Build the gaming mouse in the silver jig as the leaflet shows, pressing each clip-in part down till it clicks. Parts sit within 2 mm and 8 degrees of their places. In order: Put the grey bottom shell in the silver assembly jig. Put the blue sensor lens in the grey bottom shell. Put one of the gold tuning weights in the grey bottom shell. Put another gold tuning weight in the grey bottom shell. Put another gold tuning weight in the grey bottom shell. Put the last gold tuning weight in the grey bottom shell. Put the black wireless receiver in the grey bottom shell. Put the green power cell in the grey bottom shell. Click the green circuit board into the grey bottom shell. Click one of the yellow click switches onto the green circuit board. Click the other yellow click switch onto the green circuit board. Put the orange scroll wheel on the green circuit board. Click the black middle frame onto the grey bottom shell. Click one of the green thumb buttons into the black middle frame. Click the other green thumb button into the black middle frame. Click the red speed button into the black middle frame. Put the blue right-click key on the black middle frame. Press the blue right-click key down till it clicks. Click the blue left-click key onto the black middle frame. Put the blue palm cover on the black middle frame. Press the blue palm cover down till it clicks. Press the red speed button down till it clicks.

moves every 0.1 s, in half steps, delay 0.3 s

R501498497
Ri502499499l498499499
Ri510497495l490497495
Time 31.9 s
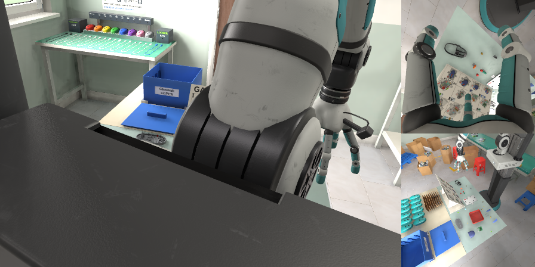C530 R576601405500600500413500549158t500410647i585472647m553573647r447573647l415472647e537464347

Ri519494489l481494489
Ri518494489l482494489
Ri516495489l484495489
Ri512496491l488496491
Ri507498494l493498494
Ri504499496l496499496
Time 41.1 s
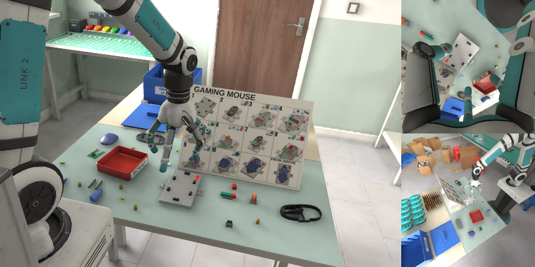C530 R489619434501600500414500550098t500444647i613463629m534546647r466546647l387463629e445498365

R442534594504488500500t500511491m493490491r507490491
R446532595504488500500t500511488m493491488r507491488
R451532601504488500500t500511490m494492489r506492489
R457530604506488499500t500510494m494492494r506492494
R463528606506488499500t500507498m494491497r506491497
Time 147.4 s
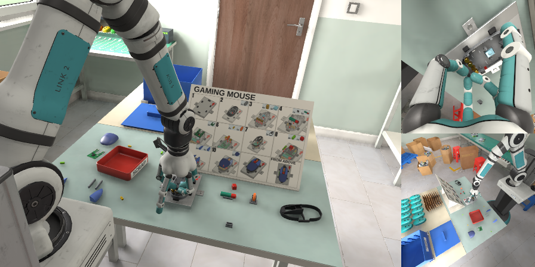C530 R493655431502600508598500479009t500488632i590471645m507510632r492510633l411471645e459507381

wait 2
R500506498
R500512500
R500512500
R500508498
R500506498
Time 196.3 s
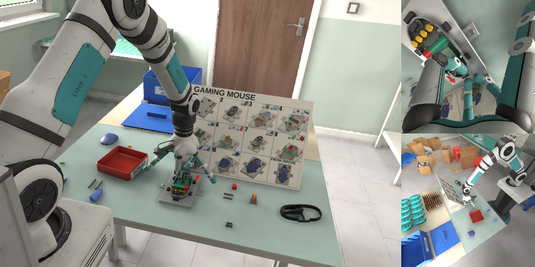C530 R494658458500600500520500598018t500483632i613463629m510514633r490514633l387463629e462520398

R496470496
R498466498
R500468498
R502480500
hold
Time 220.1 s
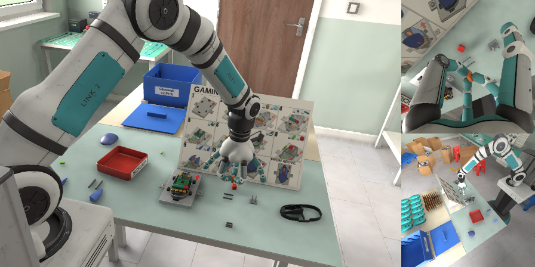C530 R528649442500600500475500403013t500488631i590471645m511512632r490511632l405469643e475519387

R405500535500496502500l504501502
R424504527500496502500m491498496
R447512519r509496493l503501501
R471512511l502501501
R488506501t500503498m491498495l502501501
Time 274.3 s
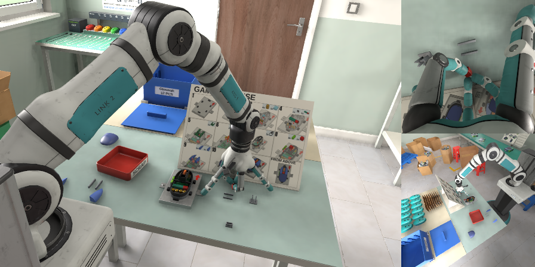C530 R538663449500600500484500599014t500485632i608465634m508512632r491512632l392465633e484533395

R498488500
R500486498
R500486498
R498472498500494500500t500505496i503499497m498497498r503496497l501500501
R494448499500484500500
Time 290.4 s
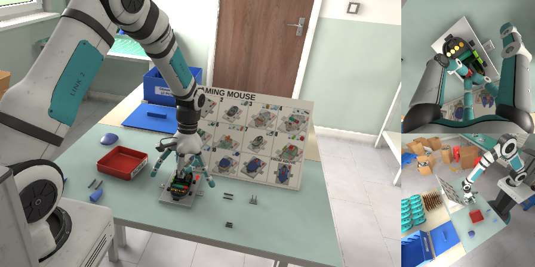C530 R496652446497599486521515597012t500486633i589471645m508512633r492512633l403468642e462517394

Rt500496500i509497495m503503500r497503500l494498496
Ri513496492m502503500r498503500l490497493
Ri518494488l491497493
hold
Ri510497492l496499497
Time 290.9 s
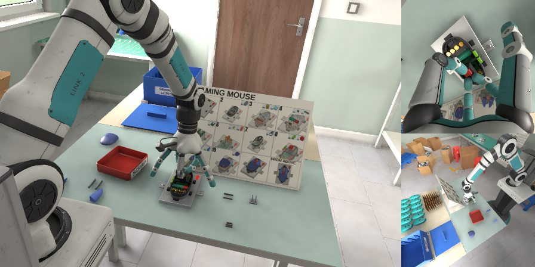C530 R496652447497599486521514597019t500482633i596469642m510514633r489514633l397467638e462517394

R500496498i507498494l496499497
R500490498l496499497
R500488498l496499496
Rl496499496
Rl497499497
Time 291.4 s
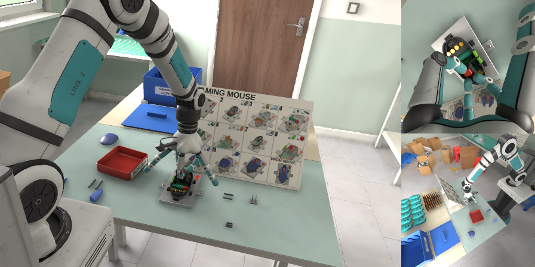C530 R496651447497599486521514597021t500481633i611464630m511515633r489515633l391465633e462516394

hold
hold
R500498496508500497500t500503500m498497499r502497499
R500498496516500497500t500505500m497495499r503495499
R500496496520502496500t500505500
R500498496518502496500t500505500m497496500r503496500
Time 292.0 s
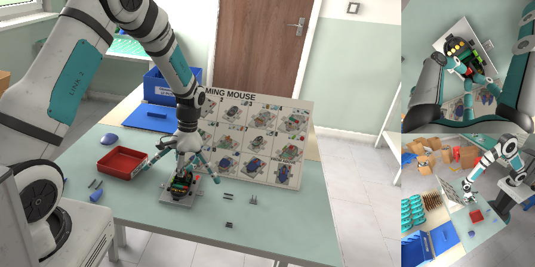C530 R496651447497599487521514597021t500481633i612464629m511515633r489515633l387464629e461515393

R500498498510500497500t500501499m499499499r501499499
Rt500505496i497501503m497496497r503496497l503501503
Rt500502500i501500500m499498500r502498500l500499500
Rt500504498i499500501m498497498r503497498l502500502
R500502498t500507495i496501504m495495495r505495495l504501503
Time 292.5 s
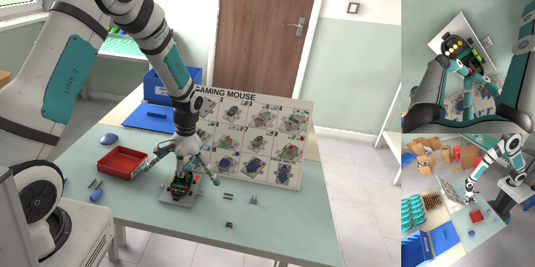C530 R496651446500600500521500598009t500488632i612464629m507510632r492510632l387464629e460512389

R500506498t500499501i501500499m499501500r501500500l499500499
R500506498t500501500i501500499m497498499r503498499l500500499
R500506498t500496504i504499496m499502502r501502502l496499497
Ri502499498
R500502496
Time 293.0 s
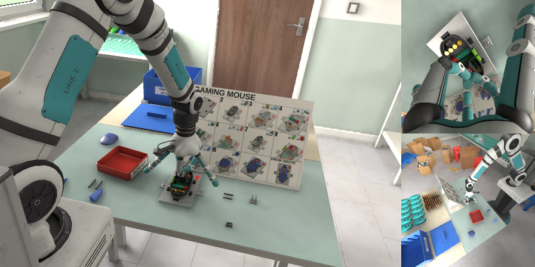C530 R496652447500600500521500598002t500492630i610464632m507507631r493506631l390464631e460513389

hold
Rt500498502r500502501
hold
Rr501502501
R500500498t500495502m500502501r500504501
R500486498t500491502m502505501r497506501
R500470498t500487502m504507501r496508501
R500462496t500493500r496505500
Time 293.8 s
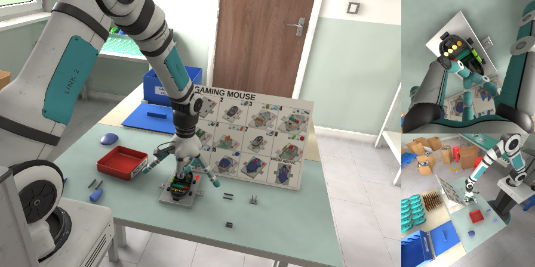C530 R496652447500600500521500598004t500490632i613463629m507508632r493507632l387463629e461513389

R502466498t500498499
R502480498t500502499m501502500
hold
hold
hold
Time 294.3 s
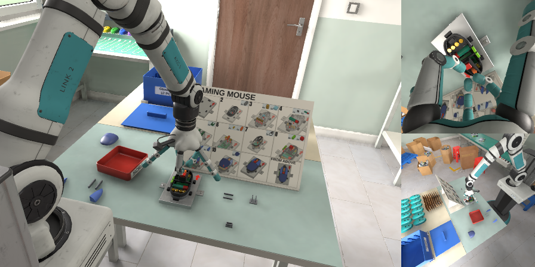C530 R496645446500600500521500598022t500480633i613463629m511515633r489515633l387463629e458510386

hold
R477490494500506500500t500497500m502503500r498503500
R451482488500512500500t500494500m504505500r497505500
R420484479500528500500r497505500
R397492475498546502500
R385498474496556502500
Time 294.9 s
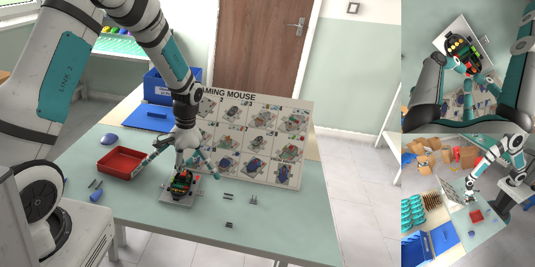C530 R493644446500600500525500597024t500480633i613463629m512517633r488516633l387463629e455507384

R383500472494564503500
R383498470496568504500
R383500471499570506500
R383506471499568506500
R389516472497564506500
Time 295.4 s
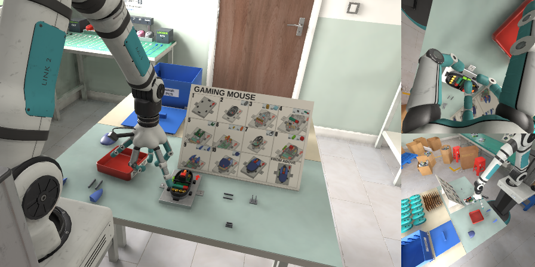C530 R463642439499600497568503573034t500475633i613463629m515520633r485520633l387463629e442501377

R412540478499554506500
R440560485501542506500
R471560493500526504500
R494548497500514504500
R502526498
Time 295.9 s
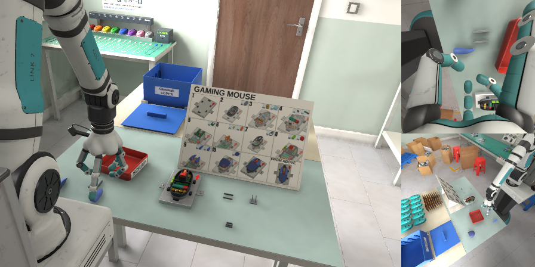C530 R434649432494600498597507524034t500475633i613463629m515520633r485520633l387463629e434502379

hold
hold
hold
hold
hold
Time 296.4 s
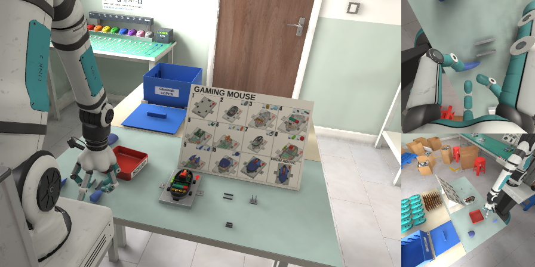C530 R432657431491600499599509514034t500475633i613463629m515520633r485520633l387463629e435505385

hold
R506518497500498500500t500497500m502502500r498502500
R510538497500496500500
R508538497
R504526498
R502512496
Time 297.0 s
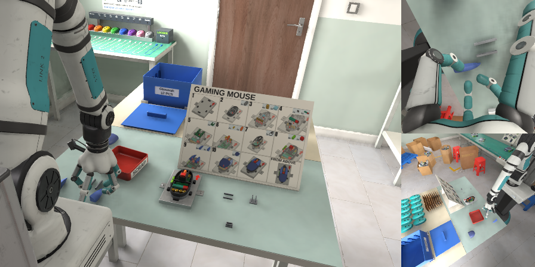C530 R433662431491600498598509515038t500473633i613463629m516522633r484521633l387463629e435507389

hold
hold
hold
Rt500503500m498499500r501499500
Rt500506500m497496500r503496500
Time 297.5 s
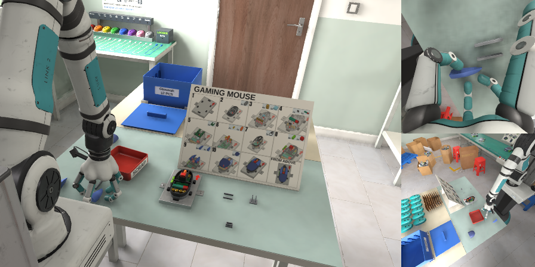C530 R433666431491600498598509516039t500472633i613463629m517522633r484522633l387463629e436509392

Rm497496500
Rt500505500m497496500r503496500
Rt500504500m497496500r503496500
Rt500504500m497496500r503496500
Rt500504500m497496500r503496500
Rt500505500m497496500r503496500
Rt500505500m497496500r503496500
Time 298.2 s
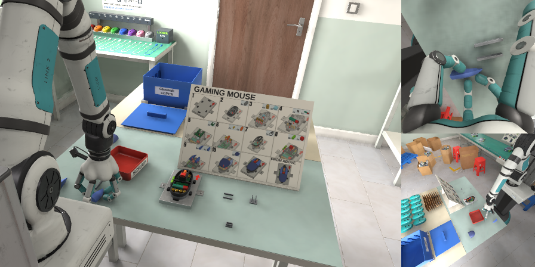C530 R433666431491600498598509516025t500480633i613463629m512517633r487517633l387463629e436509393

Rt500505500m497496500r503496500
Rt500501499m499499499r501499499
Rt500502497i499500501m498498497r502498497l502500501
Rt500504496i496501504m497496496r503496496l505501504
Rt500506496i494502505m497495496r503495496l506502505
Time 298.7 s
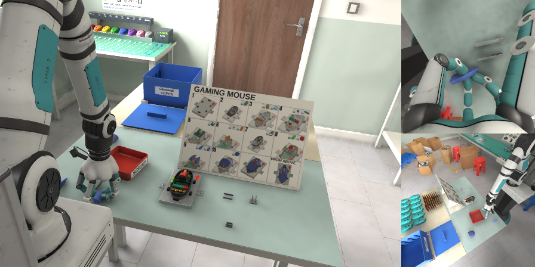C530 R433665431492600498598509516014t500486634i613463629m509513634r491513634l387463629e436509392

Ri493502506l506502505
Ri494502505l506502505
Ri494502505l506502505
Ri494502505l506502504
Ri494502504l506502504
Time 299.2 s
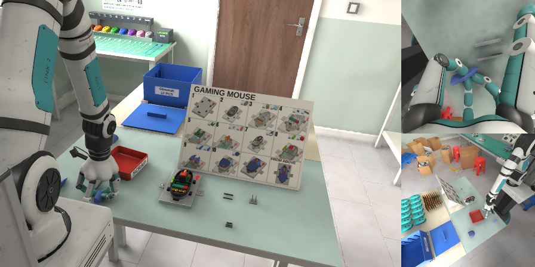C530 R433666431491600498598509516013t500486632i607465635m508512632r492513632l393465634e436509393

Ri497501502l506502504
R500492498l506502504
R502486498l507502504
R502486498
R502482498r502494497l504502502
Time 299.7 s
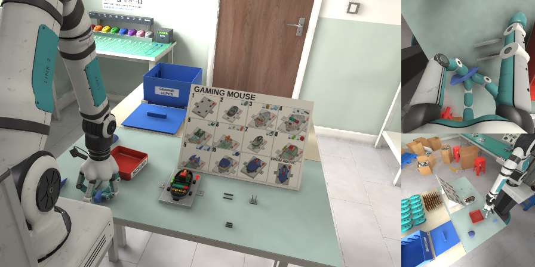C530 R433665431491600499598509516013t500486632i600467640m508512632r492513632l402468640e436509392

R502460498500500502500l504502502
R508434499500502504500
R531416505503504508500
R559414513503506512500
R588440522503508516500
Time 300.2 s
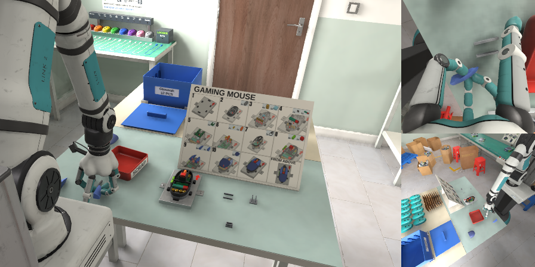C530 R433658431490600499598510515013t500486632i597468642m508512632r492512633l409471644e436504383

R607472528506508518500
R615492532506508518500
R619498531506508518500
R619500529508508517500
R617500530507508515500
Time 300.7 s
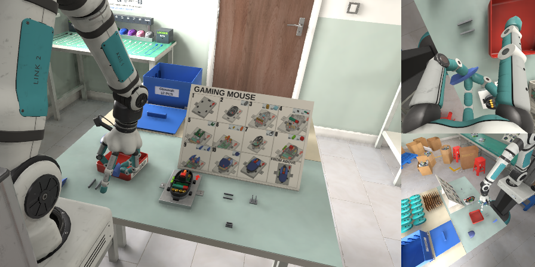C530 R454642437477597504597522510013t500486632i597468642m508512632r492512633l411471645e447502377

R615502530507508513500m498495497r501494496
R613504528507508513500
R600514523507508511500
R582526521505506510500
R549536512505504506500
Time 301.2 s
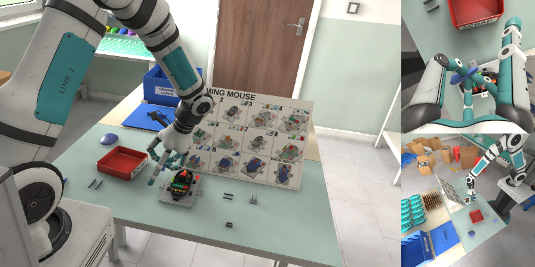C530 R486642447462592512593538504013t500486632i597468642m508512632r492512633l411471645e468513385

R518538504
R504524500
hold
R498498498
hold
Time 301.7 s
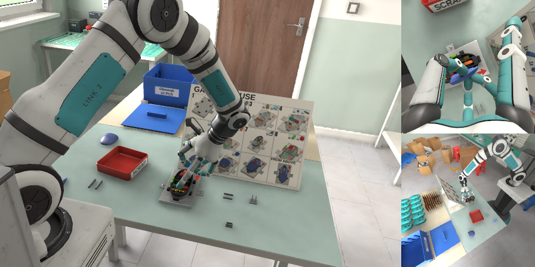C530 R502651451456588517590544502013t500486632i597468642m508512632r492512633l411471645e478523389

hold
hold
hold
R502506496508498497500
R503514494514496495500
R502514496510498497500
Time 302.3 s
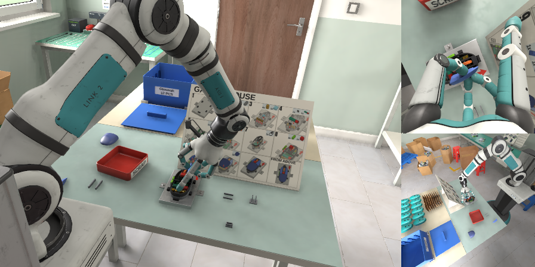C530 R502651451457589517590543502013t500486632i597468642m508512632r492512633l411471645e478523389

R498512498504500500500m499495497r500493496
R496512500
R496512498
R494512499
hold
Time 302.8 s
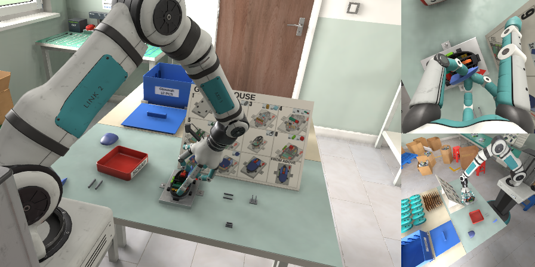C530 R502653451458588522591542506013t500486632i597468642m508512632r491512633l410467644e479524389

R494510499
hold
hold
R496502500496500500500
R498498500486500503500
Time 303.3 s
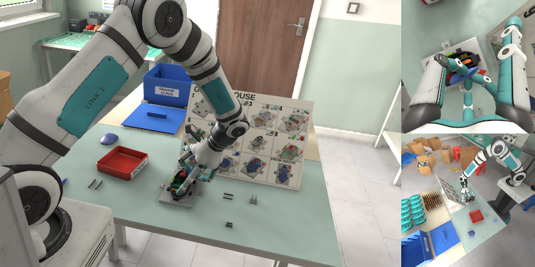C530 R502654451457588520590542506013t500486632i597468642m508512632r491512633l409466643e480524390

R498498500490502501500
R500500498
R500502498
R498504498
R496504498
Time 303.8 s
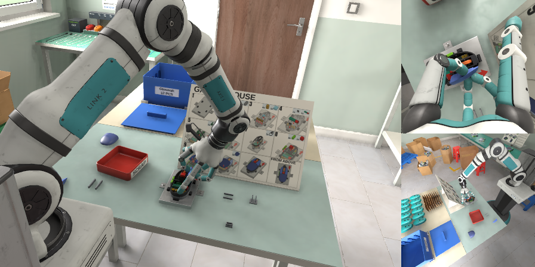C530 R502654451456589512590544502013t500486632i597468642m508512632r491512633l411471645e480526392

hold
R498502498
Rm500495498r500493496
hold
hold
Rt500503498i501500499m500498499r500496498l500501500
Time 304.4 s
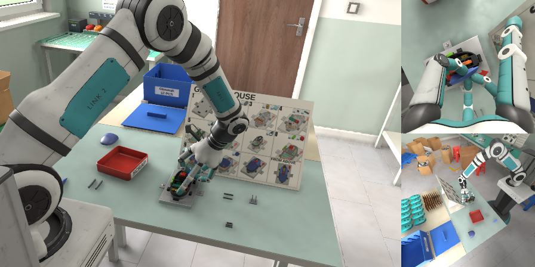C530 R502655451456589513590544502013t500486632i597468642m508512632r491512633l410470645e480526392

Rt500500499i501500500m500500499r501500500l500500501
Rt500499500m500501500r500501500l501500500
Rt500499500i502499499m501501500r499501500l501500500
Rt500499500m501501500l499500500
Rt500498500i501500499m502502500r498501500l498500499
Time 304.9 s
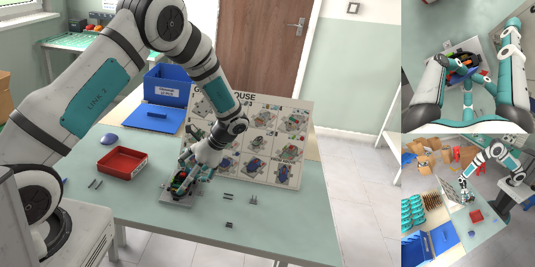C530 R502655451456589513590544502013t500485632i596469643m508512633r492512633l410470645e480526392

Rt500494500i501500499m504505500r496504500l497500499
Rt500491500i509497493m504506500r494507500l490498494
Rt500494500i509497494r496506500l488498493
Ri514495489r498503500l479495485
Ri510497492m501501500l486496489
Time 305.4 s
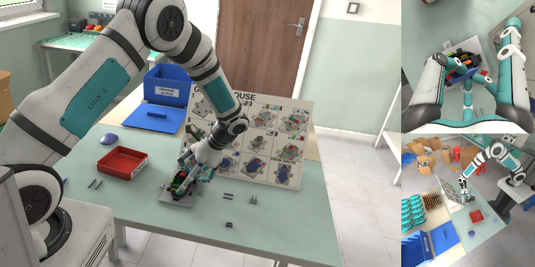C530 R502655451456589513590544502021t500481632i595469643m511515632r489515633l409469644e480526392

Ri505498496l491497492
Ri506498494
hold
Rl499499499
Ri504499496
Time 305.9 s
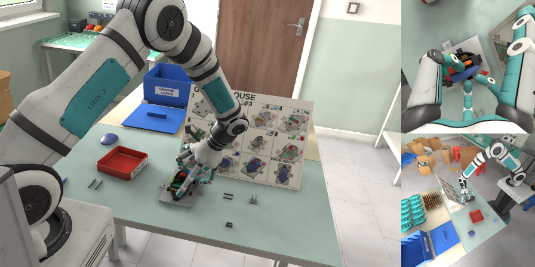C530 R502656451456589513590544502031t500476632i608465633m513519633r486519633l389464630e480526392

Ri504499496
R495496494
R493492489
R491492487
R491494495
R494496499
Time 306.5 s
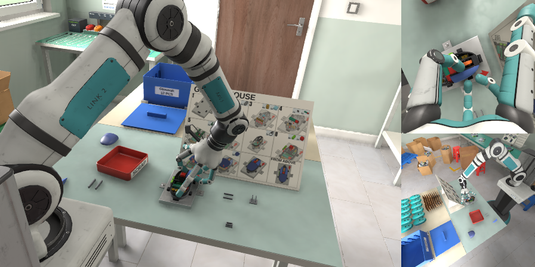C530 R501655450456589513590544502031t500476632i609465633m513519633r486519633l387463629e479525391

R498494498t500500501r501499500
R510494501
R525498506
R529504505
R524506500
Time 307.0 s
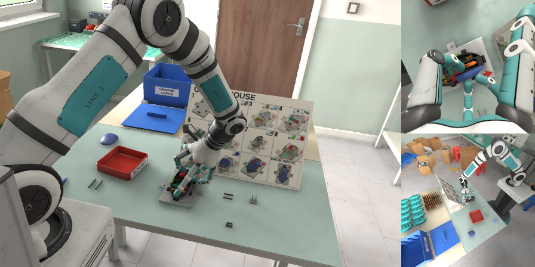C530 R500654449456589513590544502031t500477633i609465633m513519633r486519633l387463629e479524391

R512508497
R502508498
R498506500500500500500
R498506500
R496506498i502499498
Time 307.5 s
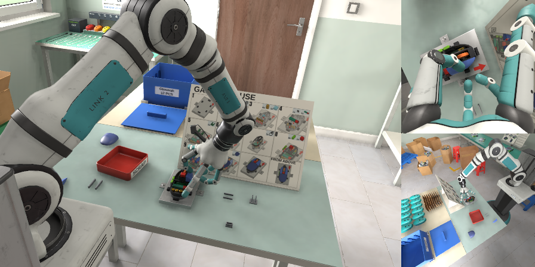C530 R506656450456589513590544502030t500477633i609465633m513519633r487519633l387463629e482528392

R496506498i503499497
R496506498
Ri504500496
Ri505500496
Ri505500495
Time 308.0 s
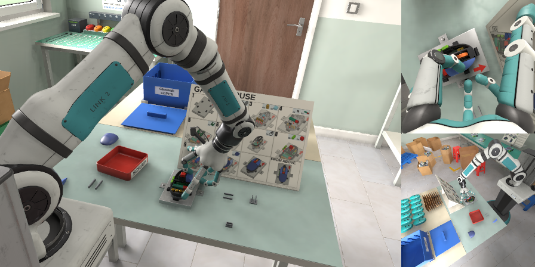C530 R506657450456589513590544502029t500478632i608464633m513519633r487519633l387463629e482529392

Ri506499495
Ri505499495
R498500498t500499502i505499494
R502492498i505499494
R504482498i505499494
R504474498i502499498
R502468496t500500499i501499499
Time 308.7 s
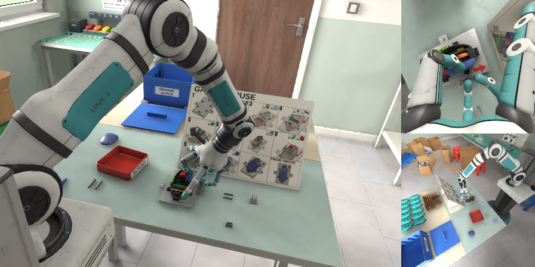C530 R506657450456589513590544502030t500477632i612464630m513519633r487519633l387463629e482528392

R500464498
R498472498
R498486498
hold
hold
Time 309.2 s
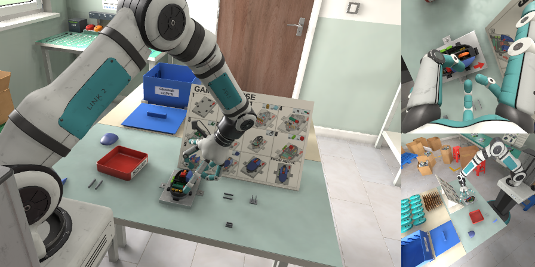C530 R507649450456589513590544502030t500477633i613464629m513519633r487519633l387463629e480524389

hold
hold
R484480497500492500500
R462466497500482498500
R427470497499462494500
R401482495499442492500
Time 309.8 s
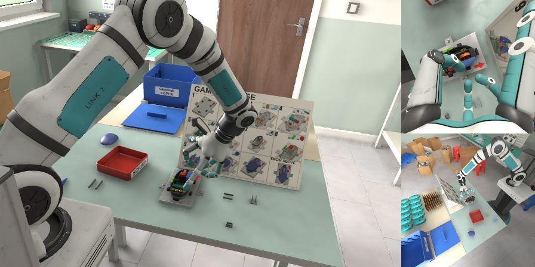C530 R506648450456589513590544503030t500477632i613463629m513519633r487519633l387463629e479523389

R395492497499432492500
R401496497499430492500
R409498496501432492500
R413498494503432492500
R415498494503432492500
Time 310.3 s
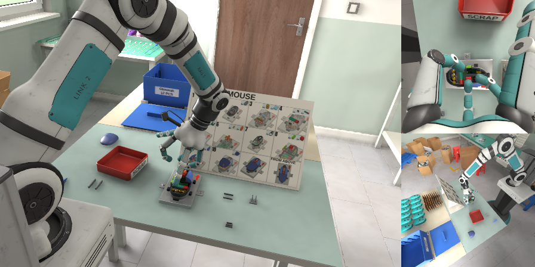C530 R483643449461592492581538545030t500477632i613463629m513519633r487519633l387463629e464516392

R417498495503432494500
R421498495505430493500
R423498495508430495500
R423496493508432497500
R423498493508432497500
